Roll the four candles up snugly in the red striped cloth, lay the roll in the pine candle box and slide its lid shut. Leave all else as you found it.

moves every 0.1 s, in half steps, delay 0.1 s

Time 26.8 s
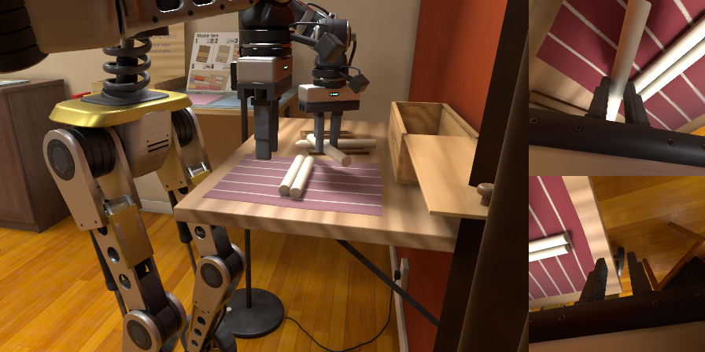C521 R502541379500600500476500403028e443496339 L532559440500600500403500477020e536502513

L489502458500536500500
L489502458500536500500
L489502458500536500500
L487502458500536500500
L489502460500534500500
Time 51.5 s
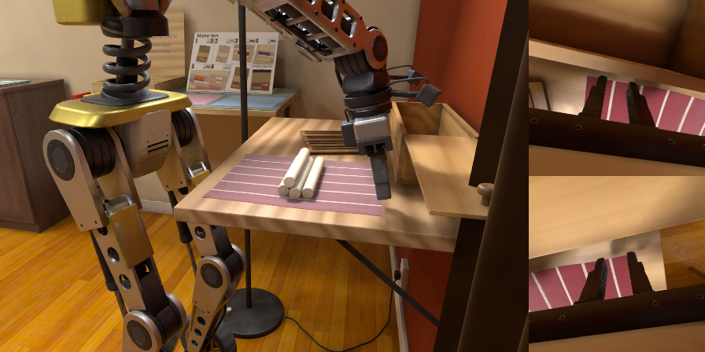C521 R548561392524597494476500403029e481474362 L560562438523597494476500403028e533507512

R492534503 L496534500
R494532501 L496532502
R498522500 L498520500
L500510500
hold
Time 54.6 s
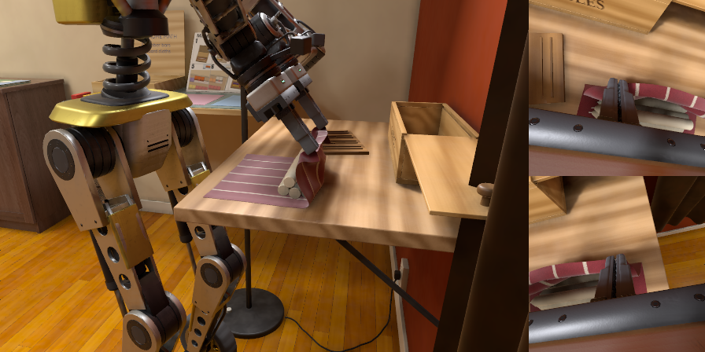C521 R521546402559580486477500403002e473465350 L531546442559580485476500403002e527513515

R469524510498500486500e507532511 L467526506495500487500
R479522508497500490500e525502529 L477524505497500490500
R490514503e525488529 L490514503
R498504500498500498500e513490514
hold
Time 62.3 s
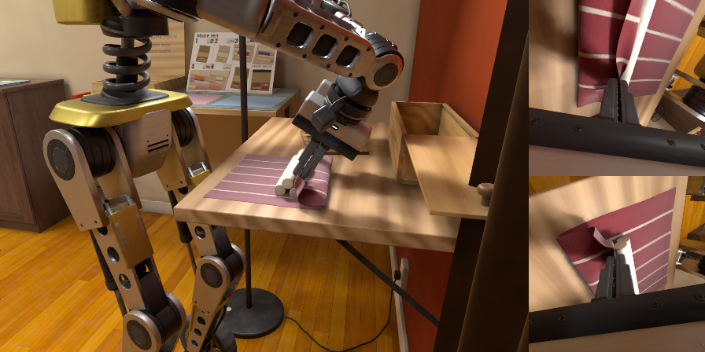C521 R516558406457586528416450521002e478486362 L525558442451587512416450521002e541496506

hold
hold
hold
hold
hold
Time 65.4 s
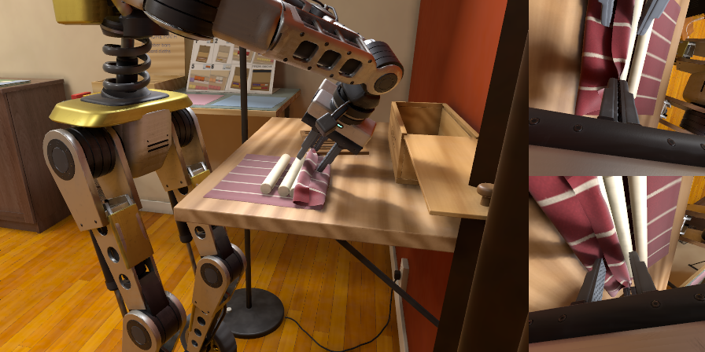C521 R522559423463582544416450521034e480491371 L525558442446579471416450521002e535497525

R496496500500500500489
R496496500
R496498502
hold
hold
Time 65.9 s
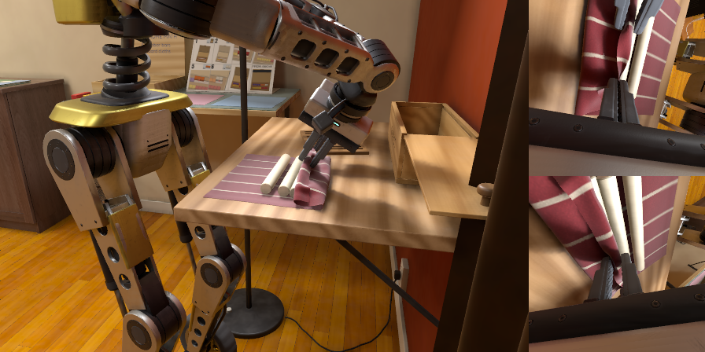C521 R521558423463582544416450521014e480491369 L525558442446579471416450521002e535497525

R500500500500500500493
R500500500500500500493
R500500500500500500495
hold
hold
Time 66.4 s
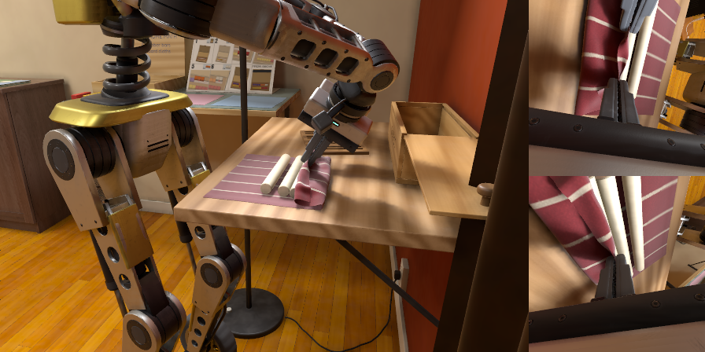C521 R521558423463582544416450521002e480491369 L525558442446579471416450521002e535497525

hold
R510486497 L511486495
R519472494 L521474490
R523468495 L528472487
R523472497 L528476487
R525476495502500504500 L528482487
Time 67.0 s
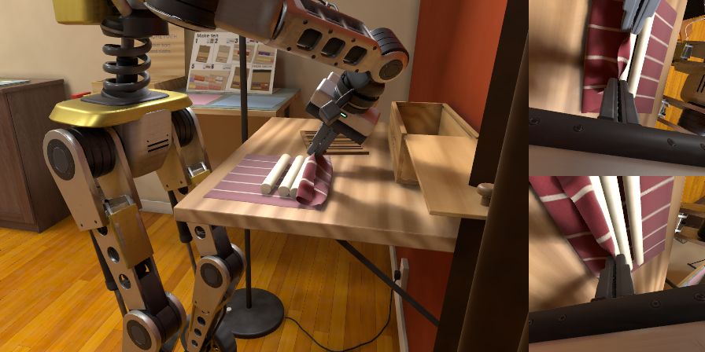C521 R524554422463582544416450521002e481488370 L529554441446579471416450521002e536495523

R527482493501500506500 L527488489500500500514
R527486493501500506500 L517494494
R525488495502500504500 L504496498500500498508
R516492498 L495488507503502490500
R506498499500500502500 L488478515506506483503
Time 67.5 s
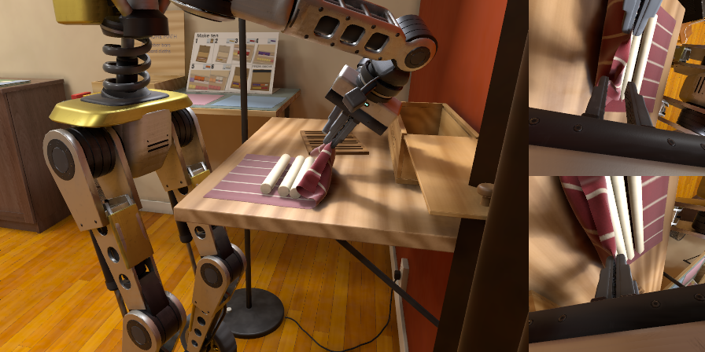C521 R531549421459579545418446520002e486486380 L534551439446579472416450521024e538495520

L477482511509506475500
L466492502511506473500e508482503
L457500493511506471500
L451506488514506469500
L447510486514506469500
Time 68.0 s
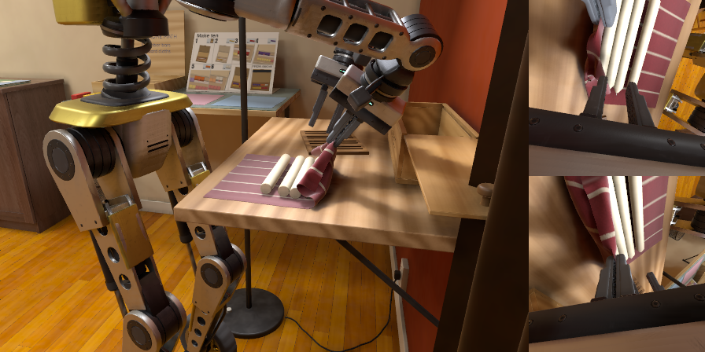C521 R532548421458579545419445520002e487486382 L528547440462590480409466522027e539490522

L448512484514506469500
L450520480513504471500
L452528476513502475500
L455536473513502477500
L461536473511502479500
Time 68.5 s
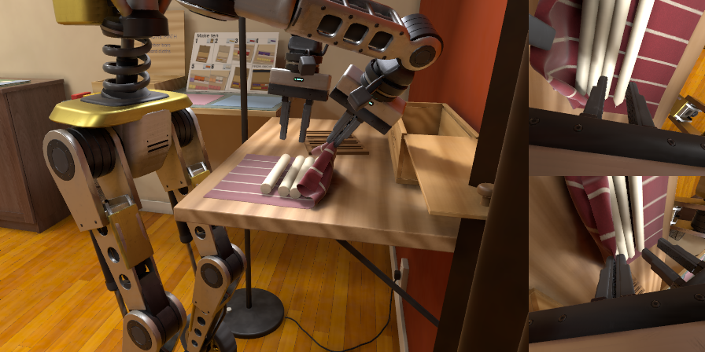C521 R532548421458579545419446520002e487486382 L513552435490599495403492523027e541495506

L476522483
L493508495502500496500
hold
L500500500
hold
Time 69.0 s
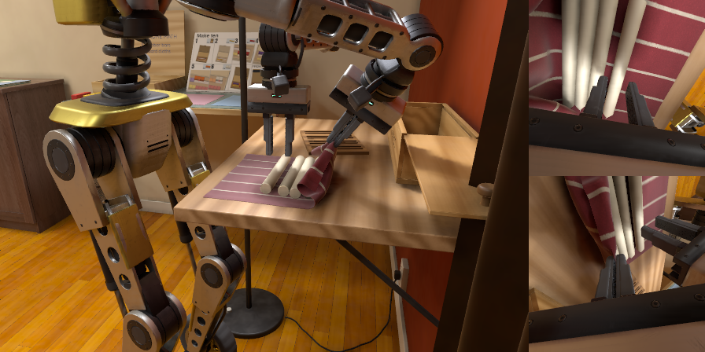C521 R532548421458579545419446520002e487486382 L508557431500600500403500524027e540500496

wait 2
L496518500
L494534497
L496538498
L498534500
L500526500
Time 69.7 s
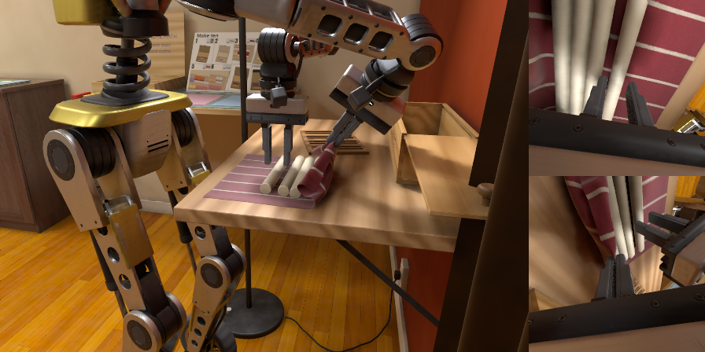C521 R532548421458579545419446520002e487486382 L507562431500600500403500524027e538502496

L500516500
L500508500
hold
hold
L500500500500500500489
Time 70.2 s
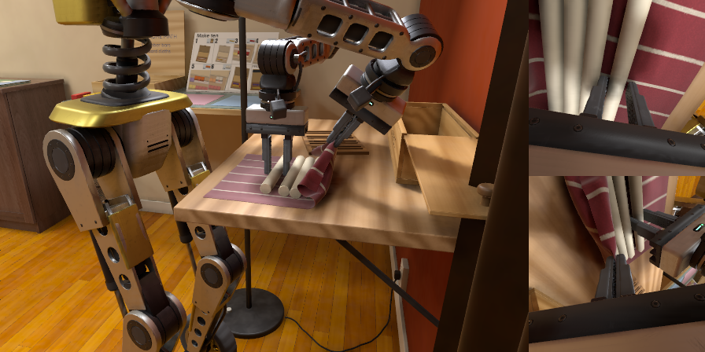C521 R532548421458579545419446520002e487486382 L507567431500600500403500524027e537504496

hold
hold
hold
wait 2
L502486500
L502472500
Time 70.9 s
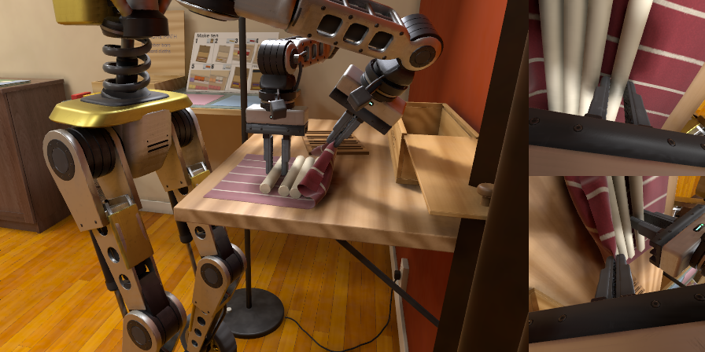C521 R532548421458579545419446520002e487486382 L507567431500600500403500524020e537504496

L508470497
L517476496
L525480495
L527486493
L527494493
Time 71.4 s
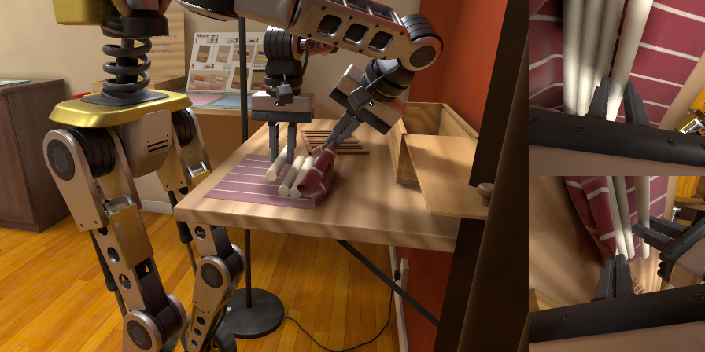C521 R532548421458579545419446520002e487486382 L510561430500600500403500524020e539501496

L527500493
L527504493
L525506493
L517504496
hold
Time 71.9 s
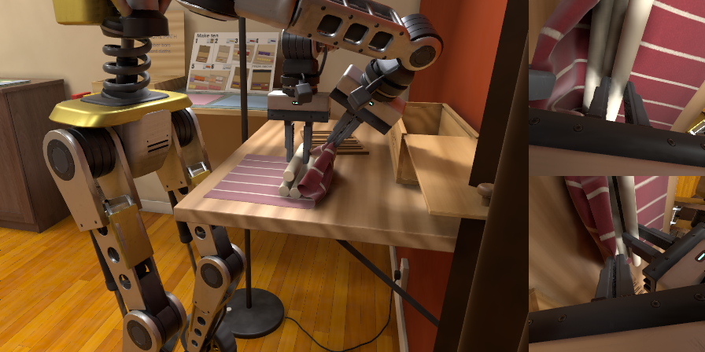C521 R532548421458579545419446520002e487486382 L518561428500600500403500524020e540499496

hold
hold
L498506500
L498510500
L498508500
L500504500
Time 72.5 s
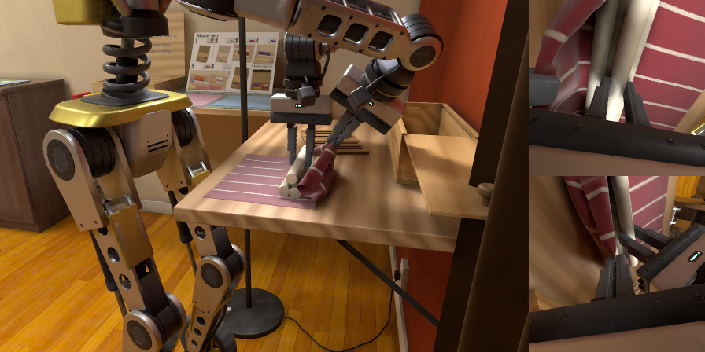C521 R532548421458579545419446520002e487486382 L518562428500600500403500524020e540499497

hold
L500502500
hold
hold
hold
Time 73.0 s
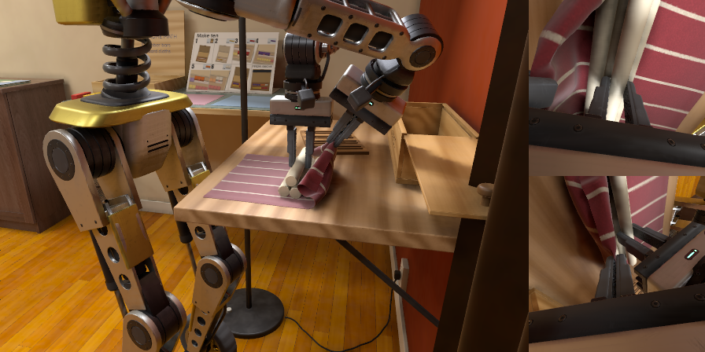C521 R532548421458579545419446520002e487486382 L518563428500600500403500524020e540500496

hold
hold
hold
L500500500500500500510
L500500500500500500505
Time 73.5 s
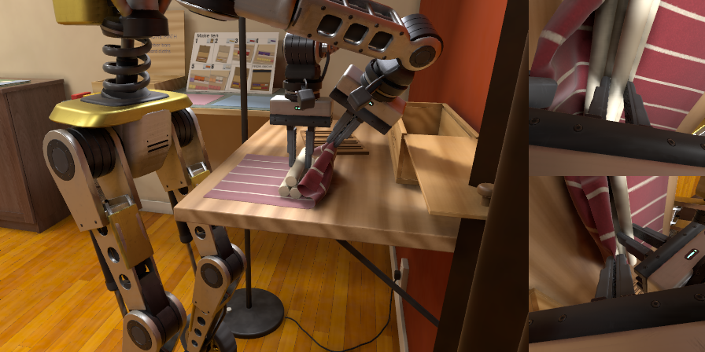C521 R532548421458579545419446520002e487486382 L518563428500600500403500524020e540500496

hold
hold
hold
hold
L500484500e508486501
L500468502
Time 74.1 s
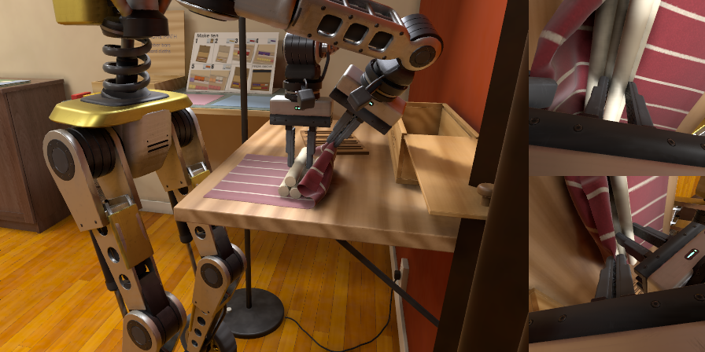C521 R532548421458579545419446520002e487486382 L518562428500600500403500524025e540500496

L497464506496500500500
L491472509492502497500
L480486520485502492500
L470496531479502489500
L466502536475504489500
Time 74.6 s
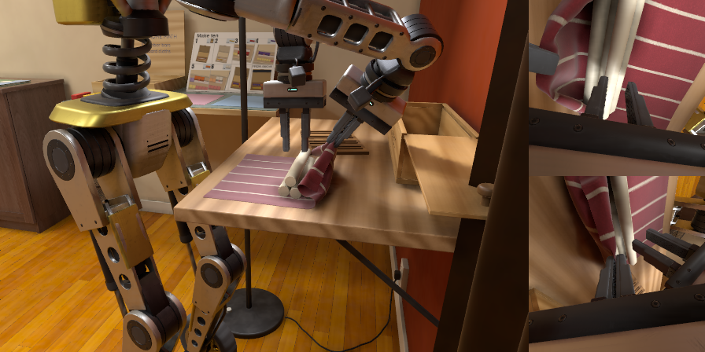C521 R532548421458579545419445520002e487486382 L515555431504600491403506525025e541496501

L468504534473504489475
L482516530473504487500
L497528526471504487500
L503534525471504487500
L505532523473502489500
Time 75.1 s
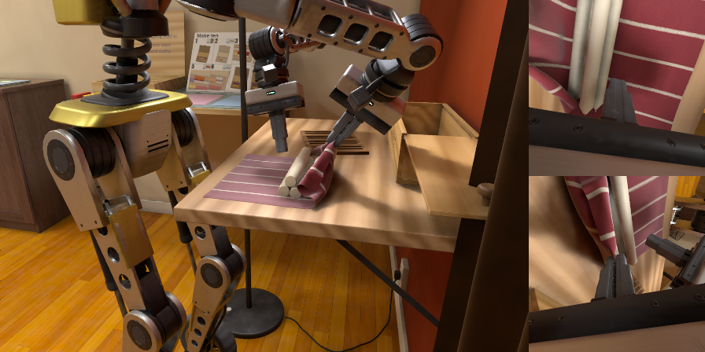C521 R532548421458579545419446520002e487486382 L510559439514594469406522525000e536499519

L509530511483502492500
L514526502
L512516497
L508506499
L506500499
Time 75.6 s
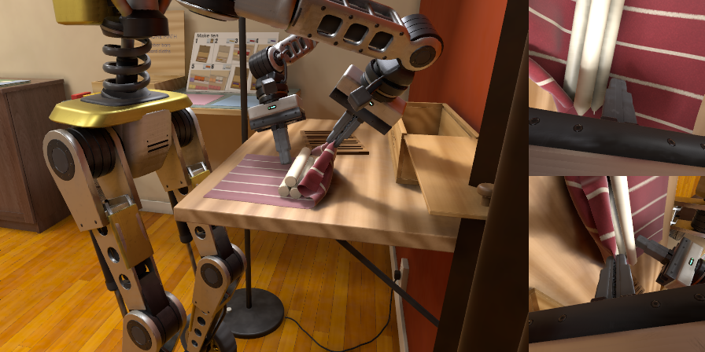C521 R532548421458579545419446520002e487486382 L512566442519588457408531523000e531499529

hold
L502500498
hold
hold
hold
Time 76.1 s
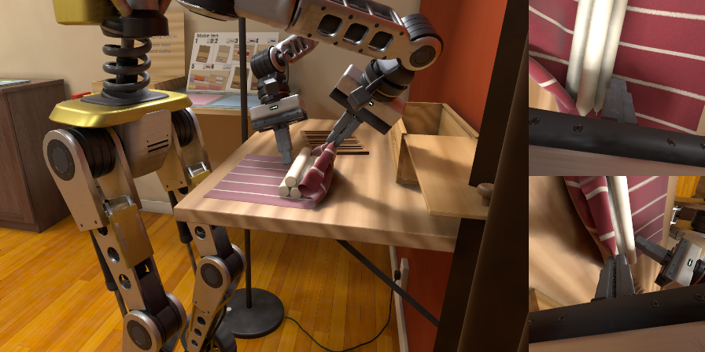C521 R532548421458579545419446520002e487486382 L513566441519588457408531523000e532499529

hold
hold
hold
R494494501497500492500
R485488504496500483500
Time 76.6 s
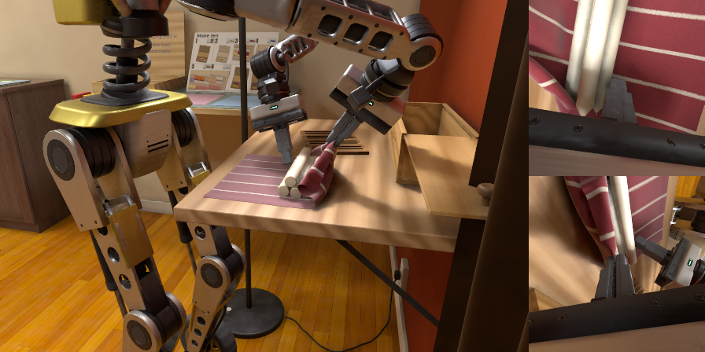C521 R532548421458579545419446520002e487486382 L513566441519588457408531523000e532499529

R475486503495500475500
R471488507493500471500e465474417
R465494510492500467500
R458502511492500465500
R458510511492500465500
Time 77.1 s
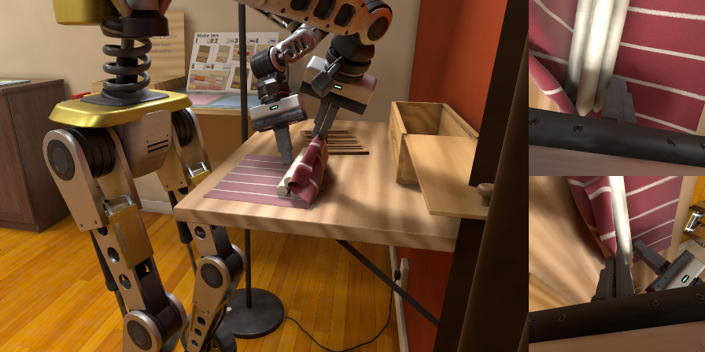C521 R525546422479589540408468523002e479480361 L513566441519588457408531523000e532499529

R461516509492498465500
R463522510492498465500
R465526510492500465500
R471528509492500467500
R475526505492500469500
